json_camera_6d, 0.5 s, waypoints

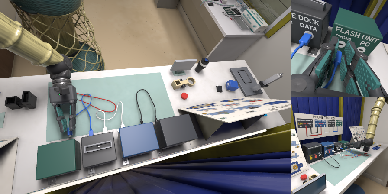R -288 108 521, 16 99 -4, -95 14 -28, 15. Base. Camera 1426, 20 -44 -88
{"arm": {"position": [-0.288, 0.108, 0.521], "rotation": [0.269, -0.082, -0.960, -0.950, 0.141, -0.279], "gripper": 0.015}, "base": [0.000, 0.000, 0.000]}

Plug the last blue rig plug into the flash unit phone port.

{"arm": {"position": [-0.287, 0.124, 0.512], "rotation": [0.283, -0.097, -0.954, -0.945, 0.142, -0.294], "gripper": 0.000}, "base": [0.000, 0.000, 0.000]}
